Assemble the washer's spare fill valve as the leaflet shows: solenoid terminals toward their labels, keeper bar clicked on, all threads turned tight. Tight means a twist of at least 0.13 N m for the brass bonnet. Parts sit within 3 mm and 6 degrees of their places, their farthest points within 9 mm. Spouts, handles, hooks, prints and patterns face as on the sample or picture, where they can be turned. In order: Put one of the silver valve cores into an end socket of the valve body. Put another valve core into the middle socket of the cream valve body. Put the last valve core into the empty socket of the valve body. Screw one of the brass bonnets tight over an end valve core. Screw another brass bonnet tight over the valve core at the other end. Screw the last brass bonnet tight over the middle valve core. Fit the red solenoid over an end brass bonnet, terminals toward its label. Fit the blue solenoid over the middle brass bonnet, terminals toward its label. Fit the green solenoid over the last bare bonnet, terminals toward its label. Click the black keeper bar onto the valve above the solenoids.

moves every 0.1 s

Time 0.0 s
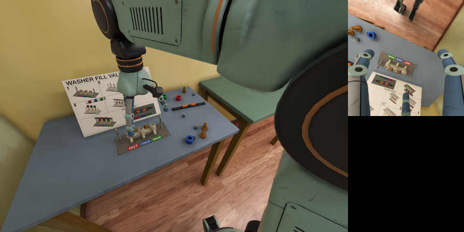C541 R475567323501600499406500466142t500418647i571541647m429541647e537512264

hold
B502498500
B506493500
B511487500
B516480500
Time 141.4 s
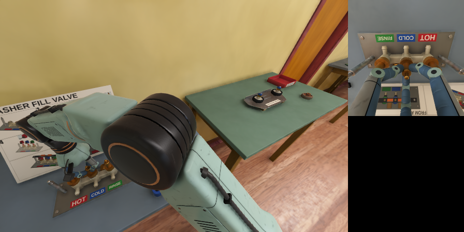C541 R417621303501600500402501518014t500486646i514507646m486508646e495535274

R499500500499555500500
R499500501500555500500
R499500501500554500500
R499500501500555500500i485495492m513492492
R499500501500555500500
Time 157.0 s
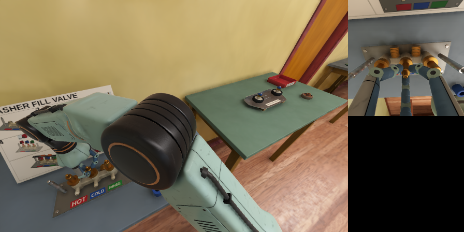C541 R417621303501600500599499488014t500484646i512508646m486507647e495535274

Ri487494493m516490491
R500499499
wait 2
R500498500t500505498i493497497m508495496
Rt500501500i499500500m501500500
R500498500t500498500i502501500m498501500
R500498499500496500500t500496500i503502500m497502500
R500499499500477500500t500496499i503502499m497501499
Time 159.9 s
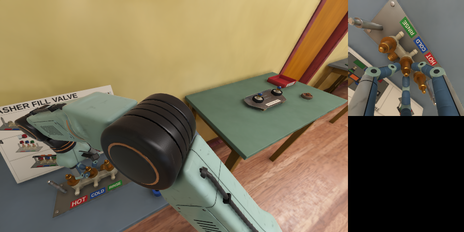C541 R417621303501600499440500420027t500478647i519511647m481511647e495535274

R500500500500444501500
R500500500500445501500
R500500500500445500500
R500500500500445500500
R500500500500445500500
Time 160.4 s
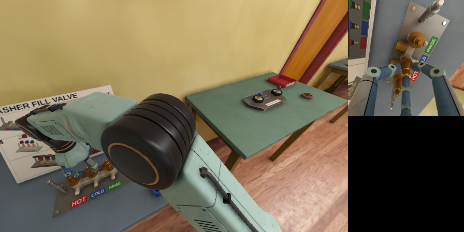C541 R417621303501600499539499408027t500478647i519511647m481511647e495535274

R500500500501445501500
R500500500500449501500t500505500i495497500m505497500
R500501500500469500500
R500502500500488500500t500505500i495497500m505497500
R500501500500498500500t500505500i494497500m505497500
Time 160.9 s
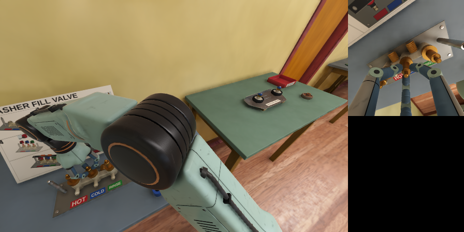C541 R417621303501600499584499446018t500483647i515508647m485509647e495535274

R500500500500504500500t500503500i499499499m500500499
R500501500500524500500t500504498i493496496m507496496
R500501500500544500500t500508495i488493492m513493492
R500500500500553500500t500511494i483492491m516490491
R500500500500555499500
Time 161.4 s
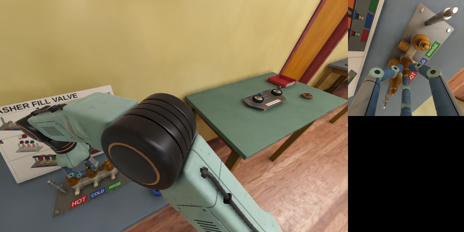C541 R417621303500600499535499406014t500485646i514507646m487508646e495535274

R500500500500556499500
R500500500500556500500m514491492
R500500500500555500500
R500500500500555500500
R500500500500555500500
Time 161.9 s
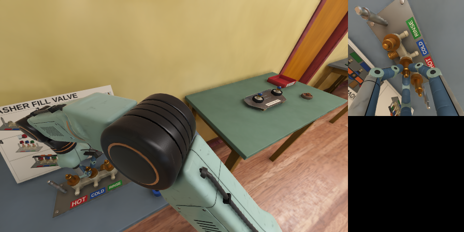C541 R417621303501600499436500423014t500485646i514507647m487508646e495535274

R500500500500556500500i483494491
R500500500500555500500
R500500500500555500500
R500500500500555500500
R500500500500556500500
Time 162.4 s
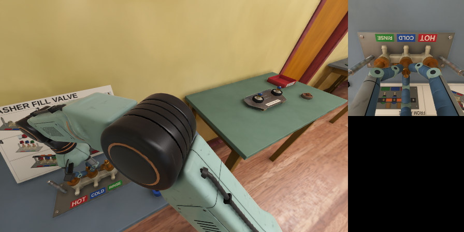C541 R417621303501600500401501516014t500485646i514507646m486508646e495535274

R500500500500555500500
R500500500499555500500
R500500501499555500500
R500500501500555500500
R500499500500555500500
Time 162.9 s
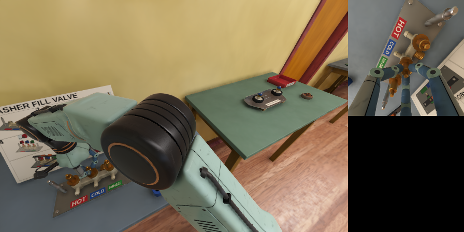C541 R417621303501600499464501593014t500485646i514507646m486507646e495535274

R500499500500554500500
R500500501500555500500
R500500501500555500500
R500500500500555500500i483495491
R500500500500555499500
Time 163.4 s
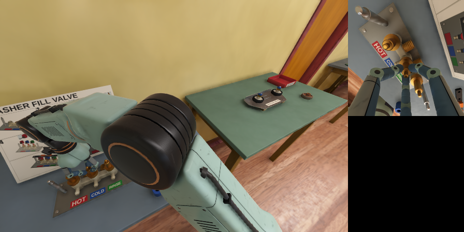C541 R417622303501600499563500578014t500485646i514507646m486507646e495535274

R500499500500555499500
R500499500500555500500
R500500500500555500500
R501500500500551500500
R501500500500531500500i481499491m511486492
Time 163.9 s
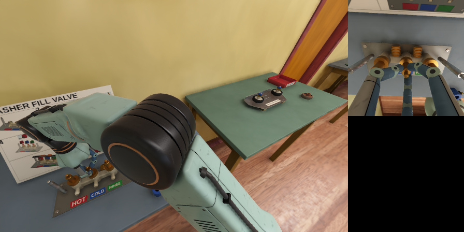C541 R417622303501600499600499493014t500485646i515503646m490512646e495535274

R501499500500512500500i481501492m509484493
Rt500511494i481503492m508482492
hold
Rt500509496i488498495m509489494
R500499499t500503499i495500499m503495499
Rt500499500i501500500m499501500
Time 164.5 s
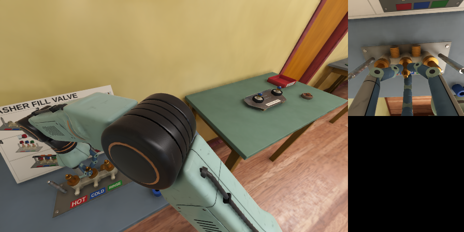C541 R417621303501600499599499488015t500484646i514503646m489512646e495535274

R500498499t500497500i503502500m497502500
R500498499500496500500t500496499i504503499m496502499
R500498500500481500500
R500499500500464500500t500498500
R500500500500456500500t500499501i501503501m497499501
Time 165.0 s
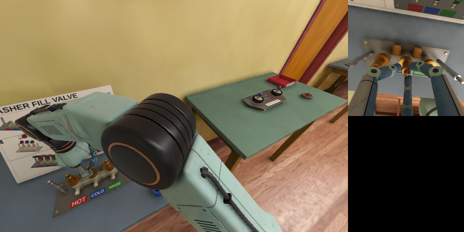C541 R417621303501600499599499516024t500480646i519506645m485515646e495535274

R500501500500454500500t500499501i501503501m497498501
R500501500500455500500i500504501m497497501
R500500500500455501500t500499500m498498500
R500499500500455501500
R500500500500457500500t500494500i505504500m495502500
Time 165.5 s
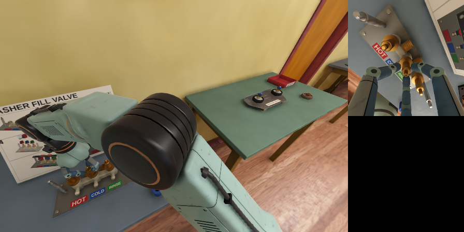C541 R417621303500600499553501585026t500479647i518510646m482512647e495535274

R500504500500473500500t500492500i508505500m492504500
R500507500500491500500t500493500i507504500m493503500
R500511500
R500513500
R500513500
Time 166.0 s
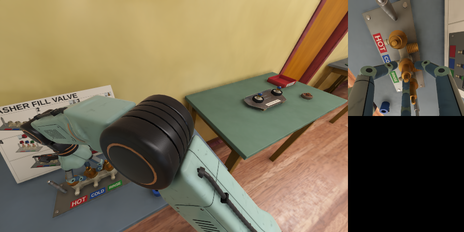C541 R417625303501600499531501595043t500470647i526515646m474515647e494536274

R500512500t500505500i496498500m504498500
R500509500
R500506500t500505500i496498500m504498500
Rt500505500i496498500m504497500
Rt500500499i496498500m504497500
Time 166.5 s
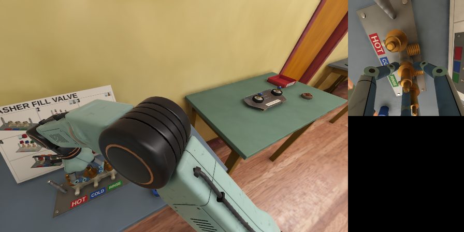C541 R417629303501600499531501595034t500476647i522513647m478513647e493537275

Rt500505498i494497498m506497498
Rt500515494i482490491m518490491
Rt500524488i472484482m528484482
R500500500500501500500t500526487i470482480m530483480
R500500501500509500500m530483480
R500499501500517500500t500524487
R500499501500520500500i470484481
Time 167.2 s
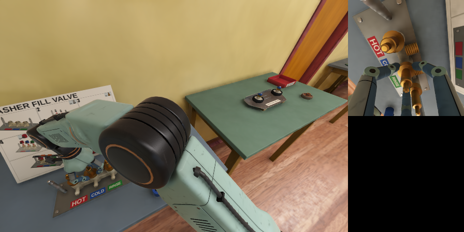C541 R417629303501600499543501590030t500477646i522510646m481513646e493537275

R500499501500521500500m527481481
R500499501500521500500
R500499501500521500500i468487480m526479481
R500499501501521500500
R500499501501520500500i466491481m523476482
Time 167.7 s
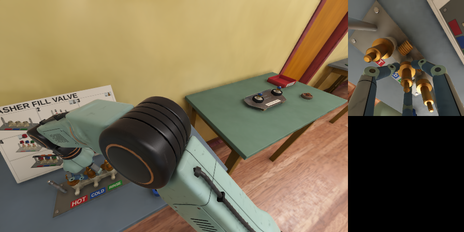C541 R417629303501600499573500568031t500477646i523506645m484517645e493537275

R500499501500513500500i465493481m522473481
Ri466496482m521471481
Ri467497482m521469480
Ri466498482
Rt500519491i473495487m519476485
Rt500507498i491499497m507492497
R501498499t500499500i501501500m499500500
R501497499t500497500i502502500m497501500
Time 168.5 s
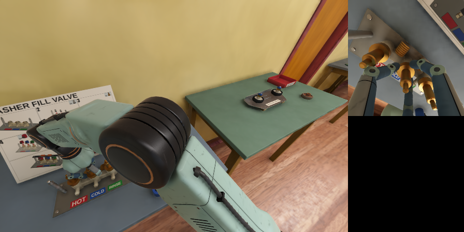C541 R417629303501600499580500560032t500476646i523504645m483519646e493537275

R501497500t500496500i503503500m496502500
R501497500500499500500m497501500
R500497500500497500500t500500499i500501500m499500500
R500492500t500501500i499502500m499499500
R500486500t500499500i499504500m498496500
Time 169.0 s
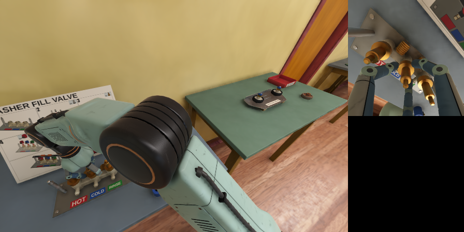C541 R417627303500600499579500561038t500473646i526507645m480520646e494536275

R500478500i499505501m497496501
R500472500i500505501m497496500
R500472500
R500478500
R499488500i500501500m499499500
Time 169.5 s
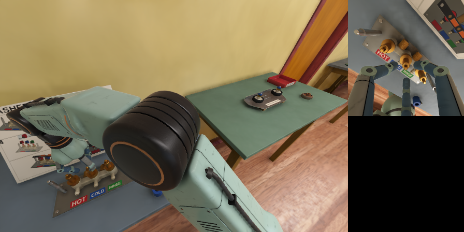C541 R417614303500600499579500561040t500472646i525513646m476515646e496533273

hold
hold
R500500500
R500499500500499500500t500493500i506504500m494503500
R501497501500495500500t500492500i507505500m492504500
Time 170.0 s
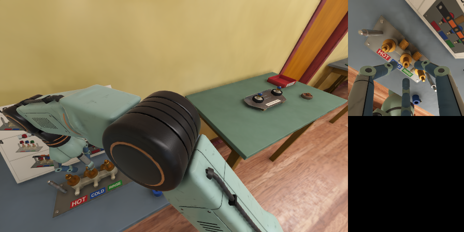C541 R417613303501600499578500563046t500468646i527515646m473515646e496533273

R502495503500490500500
R505493508500486500500
R508494514500483500500
R513497521500482500500i501500500
R516500526500482500500
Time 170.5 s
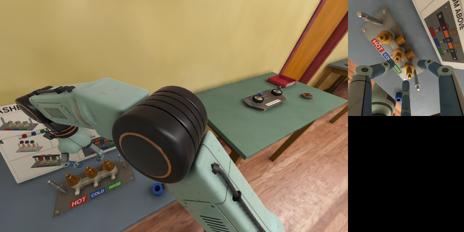C541 R421610310500600499557500582057t500464646i532518646m468518646e498532275

R518502530500481500500
R519503531500481500500
R520503531500482500500
R520502531501482500500
R519502532501481500500
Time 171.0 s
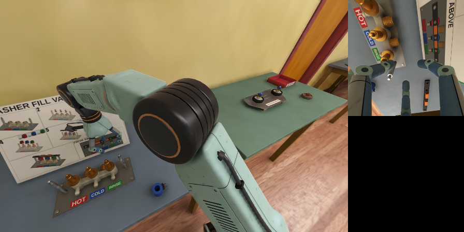C541 R432611327500600499524501597057t500464646i532518646m468518646e503532281

R519503532500481499500
R520503532500482499500
R520503532501481500500
R519503531501481500500
R519503531500482500500
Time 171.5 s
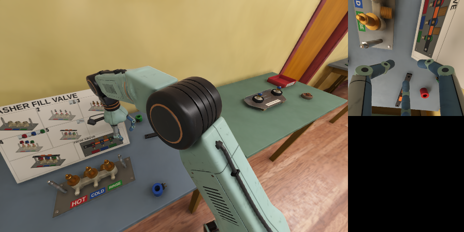C541 R442613345501600499489501599057t500464646i532518646m468518646e506535289

R520503531500482500500
R520502532500481500500
R519503531501482499500
R519503532501482499500
R519503531500481500500
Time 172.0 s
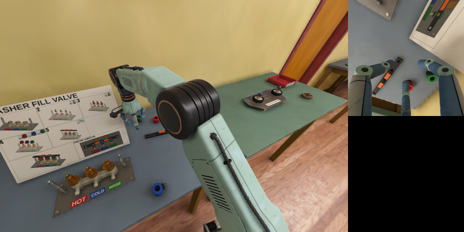C541 R453614362501600499455501589057t500464646i532518646m468518646e508540297

R519502531500481500500
R520503531500482500500
R520503532501482500500
R520503532501481500500
R519503531500481500500
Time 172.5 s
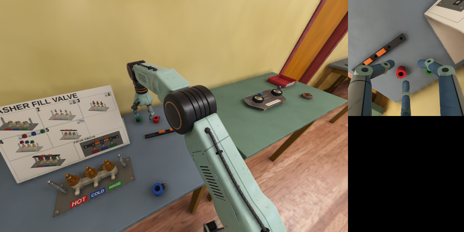C541 R463616380500600499427501568057t500464646i532518646m468518646e511548307

R518505530500482500500
R517507528501482500500
R515510525501481499500
R512512519500482499500
R508513513500482500500
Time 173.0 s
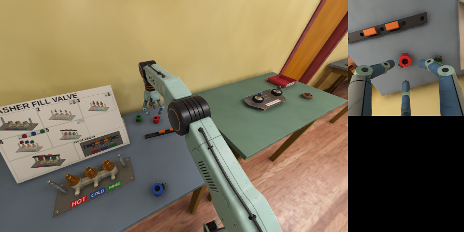C541 R471621393501600499408501539057t500464646i532518646m468518646e512562317

R505513508500482500500
R502509503500485500500
R501507501500488500500
R500503500501494500500
R500501500501498500500
